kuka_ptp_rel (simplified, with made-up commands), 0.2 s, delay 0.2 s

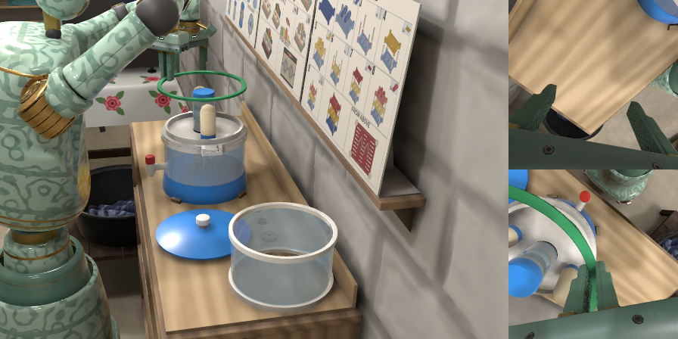R joints 142 5 -99 96 160 -99 66, 384 49 308, -1 1 -100, -77 64 1, 9. L joints 108 56 -75 108 152 -138 -135, 475 281 249, 0 0 -100, -87 -49 0, 90. Torso joints 241. Base. Camera 222 -1633 848, 21 87 -44, 97 -23 2

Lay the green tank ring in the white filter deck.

R: PTP_REL {A1 -3.39, A2 0.39, A3 -0.72, A4 1.89, A5 -4.07, A6 3.54, A7 -0.37}
R: GRIP(0.2)
L: PTP_REL {A1 0.04, A2 -0.01, A3 -0.02, A4 0.03, A5 0.02, A6 0.00, A7 0.05}
